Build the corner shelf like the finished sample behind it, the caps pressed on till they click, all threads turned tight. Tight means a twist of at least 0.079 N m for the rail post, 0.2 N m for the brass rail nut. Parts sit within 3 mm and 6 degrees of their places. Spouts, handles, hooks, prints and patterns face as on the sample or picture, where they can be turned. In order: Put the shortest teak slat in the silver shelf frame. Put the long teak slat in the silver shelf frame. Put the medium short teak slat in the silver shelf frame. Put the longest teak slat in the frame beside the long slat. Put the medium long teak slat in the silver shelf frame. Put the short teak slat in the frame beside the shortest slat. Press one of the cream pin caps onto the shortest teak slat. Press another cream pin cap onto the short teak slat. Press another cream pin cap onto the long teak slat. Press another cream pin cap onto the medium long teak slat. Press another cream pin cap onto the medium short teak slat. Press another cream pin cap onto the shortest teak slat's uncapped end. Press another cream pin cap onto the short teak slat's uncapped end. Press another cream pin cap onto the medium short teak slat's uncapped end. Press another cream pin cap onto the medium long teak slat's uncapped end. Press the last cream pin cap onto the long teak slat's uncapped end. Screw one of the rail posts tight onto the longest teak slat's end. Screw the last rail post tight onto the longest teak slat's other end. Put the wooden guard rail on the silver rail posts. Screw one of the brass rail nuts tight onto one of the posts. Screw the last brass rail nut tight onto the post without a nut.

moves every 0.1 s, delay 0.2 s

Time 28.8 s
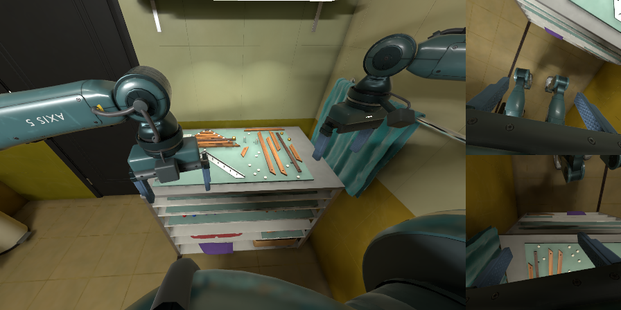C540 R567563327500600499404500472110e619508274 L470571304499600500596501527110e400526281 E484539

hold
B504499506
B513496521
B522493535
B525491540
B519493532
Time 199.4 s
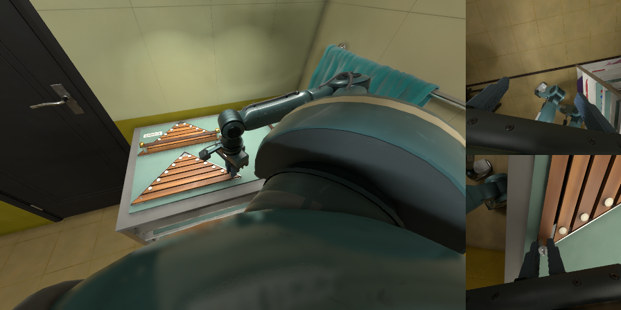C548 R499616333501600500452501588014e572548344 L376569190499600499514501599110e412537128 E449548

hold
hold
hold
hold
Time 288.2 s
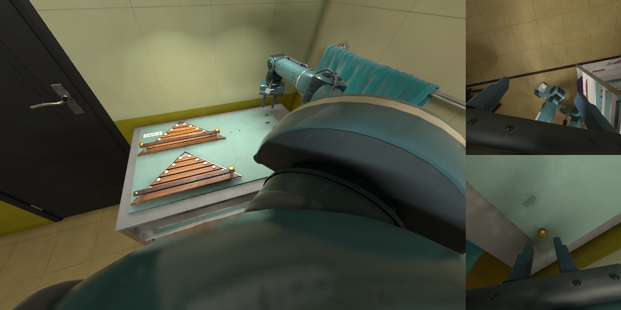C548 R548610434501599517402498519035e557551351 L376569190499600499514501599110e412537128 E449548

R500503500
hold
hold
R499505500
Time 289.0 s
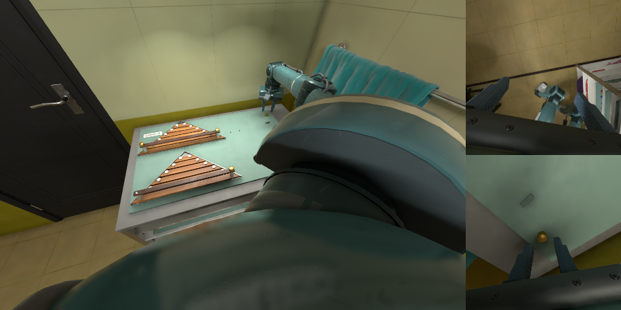C548 R548617435502598518402498519035e555554351 L376569190499600499514501599110e412537128 E449548

R500508500
R500503500
hold
hold
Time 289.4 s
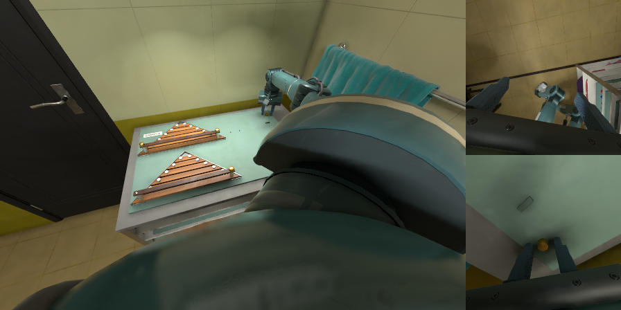C548 R548621435502598518402498519035e553556351 L376569190499600499514501599110e412537128 E449548

R500500500500500499465
hold
R500500500500500500500
hold
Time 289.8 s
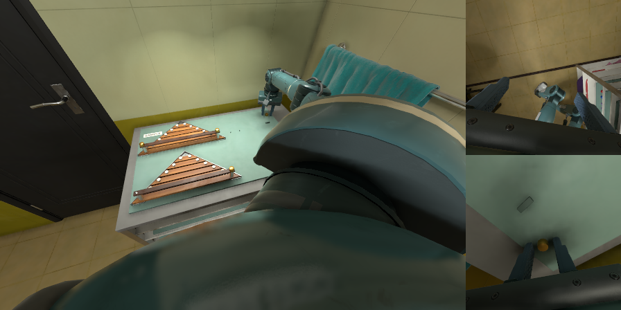C548 R548621435503598518402499519024e553556351 L376569190499600499514501599110e412537128 E449548

hold
hold
hold
hold
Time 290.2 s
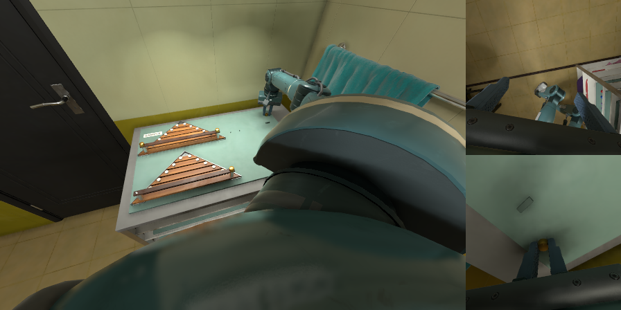C548 R548621435502598518402499519017e553556351 L376569190499600499514501599110e412537128 E449548

R500492500
R499482499
R493469493e521483497
R485462486
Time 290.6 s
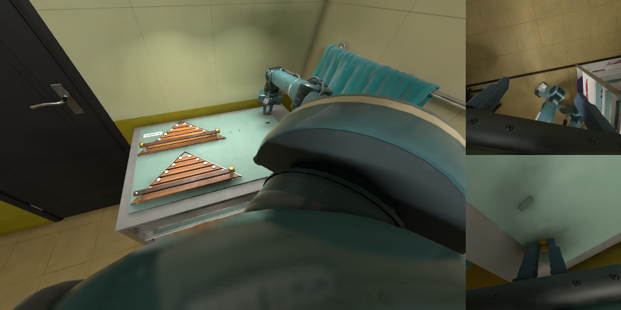C548 R548617434502598518402499519017e555554351 L376569190499600499514501599110e412537128 E449548

R476469475
R467480467
R464491463
R463497461
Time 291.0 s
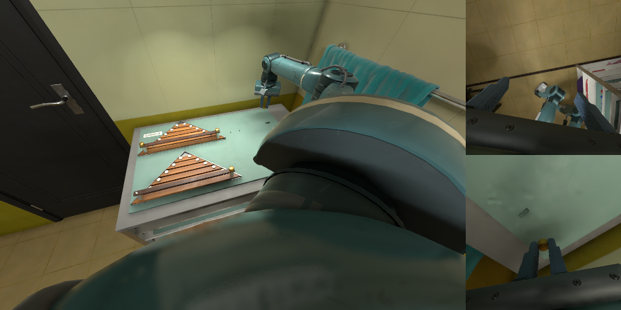C548 R537604424503598518402500519017e567546347 L376569190499600499514501599110e412537128 E449548

R462500461
R461501461
R461501462
R462500462
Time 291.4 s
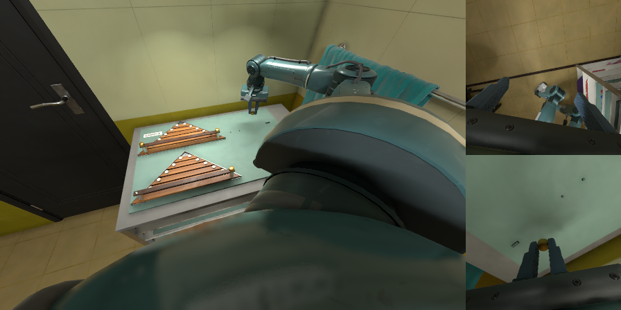C548 R521604407503598517402500519017e571544345 L376569190499600499514501599110e412537128 E449548

R462500462
R462500462
R462500462
R462501461e480511508
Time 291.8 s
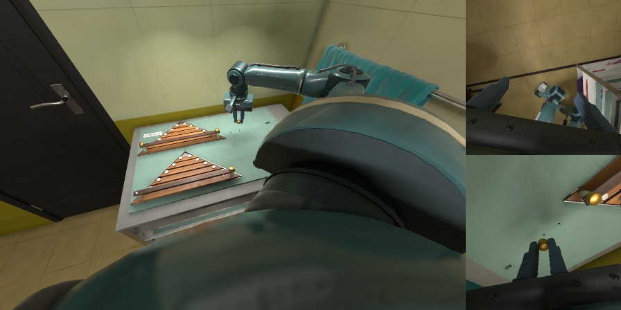C548 R504604390504599517402500519017e568547347 L376569190499600499514501599110e412537128 E449548

R462501461
R462500462
R462500462
R462500462
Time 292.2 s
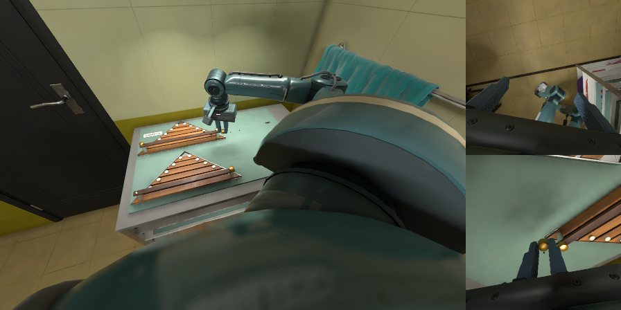C548 R487604373504599517402501519017e558553350 L376569190499600499514501599110e412537128 E449548

R462500462
R462500462
R462500462
R463501462e456510498
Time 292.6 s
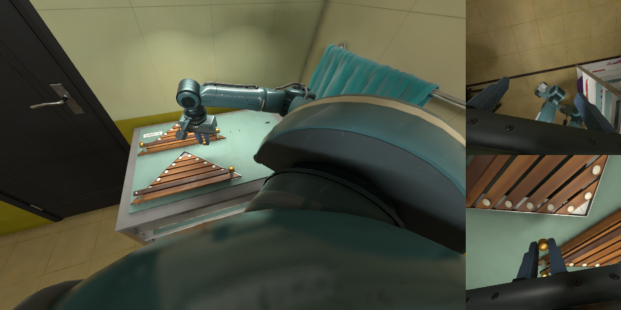C548 R469604357504598517402501518017e541561352 L376569190499600499514501599110e412537128 E449548

R462500462e456499499
R462500461e453489499
R462500461e453486497
R462500462e454490492
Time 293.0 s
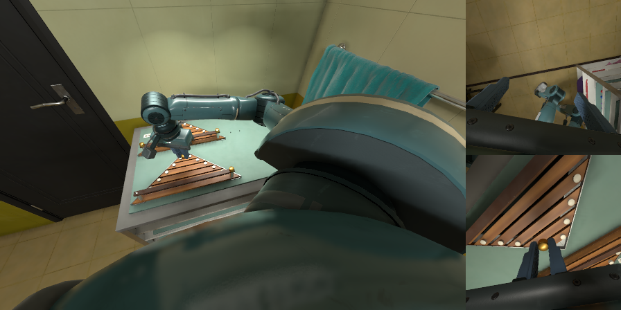C548 R452605340505598517402502518017e520562352 L376570190499600499514501599110e412538128 E449548

R462500462e454490488
R463500462e455493484
R465500465500499501500e459498481
R470500470
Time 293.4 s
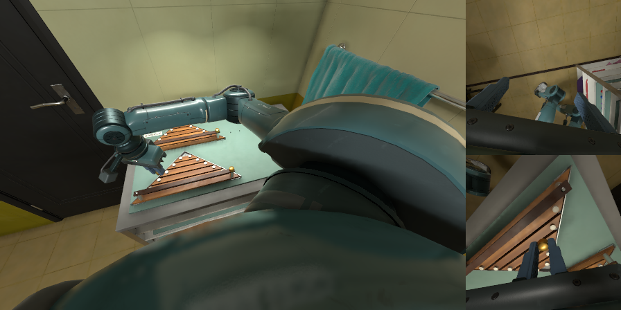C548 R435605324505598517402502519017e499558347 L376570190499600499514501599110e412538128 E449548

R479500478
R487500487
R494500494
hold
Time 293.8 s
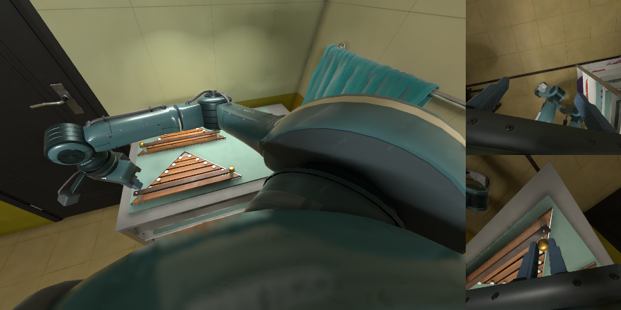C548 R425605314504598518402501518017e488558340 L376569190499600499514501599110e412537128 E449548

hold
hold
R500504499
R500508498
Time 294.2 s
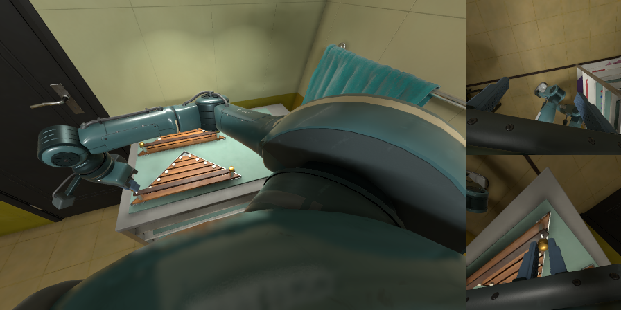C548 R425604313504598518402501518017e487558340 L376569190499600499514501599110e412537128 E449548

R500509498
R500507499
R500506500
R500506500
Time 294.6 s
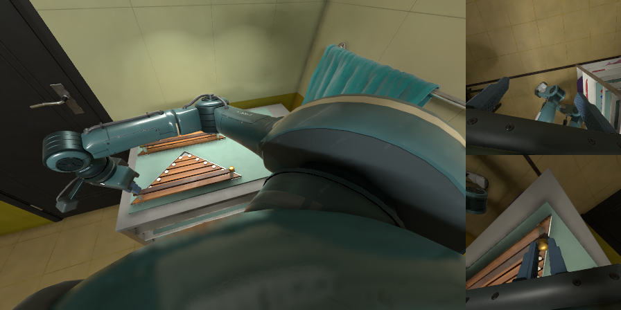C548 R425608313504598518402501518017e487559339 L376569190499600499514501599110e412537128 E449548

hold
hold
R500501500500500500512
R500500500
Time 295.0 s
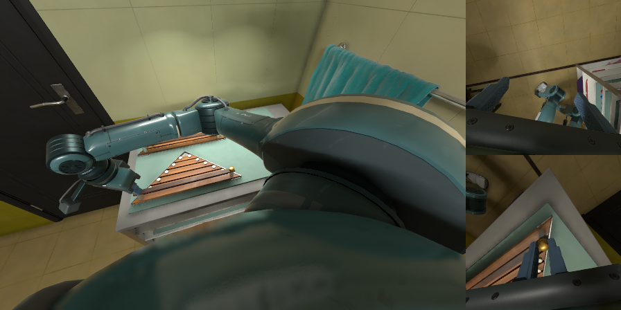C548 R425609313505598517402501518017e487560339 L376569190499600499514501599110e412537128 E449548

hold
hold
hold
R500499500498501501500
